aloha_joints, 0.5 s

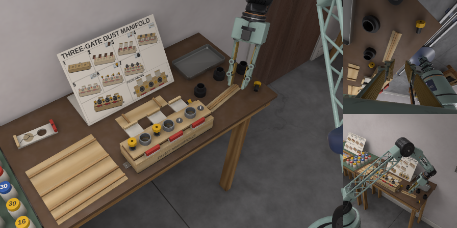R joints 28 48 89 14 70 31, 702 -266 112, -28 41 -87, -90 -42 9, 41. Torso joints 153. Camera 69 573 1117, 50 -40 -77, -61 -79 1
[0.486, 0.840, 1.556, 0.251, 1.219, 0.532, 0.23, 0.153]

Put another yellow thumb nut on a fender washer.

[0.612, 1.024, 1.240, 0.214, 1.513, 0.290, 0.23, 0.153]
